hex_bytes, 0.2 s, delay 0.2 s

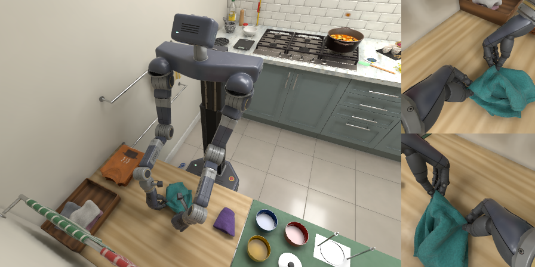R -255 1073 447, 48 85 21, -25 37 -90, 0, tips 15 39 125, 20 52 126, 5 52 126, -13 47 122, -27 49 109. L -162 1057 377, 2 84 54, 82 -32 47, 0, tips 15 -41 125, 26 -53 126, 3 -51 126, -13 -47 121, -28 -49 109. Base. Camera 1899, -4 75 66, 100 6 0

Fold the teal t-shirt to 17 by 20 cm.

8298007897DA7D77A4FFF8008008008008008008008008008008008008008008008268247B08447C57E8FFF800800800800800800800800800800800800800800800800800800
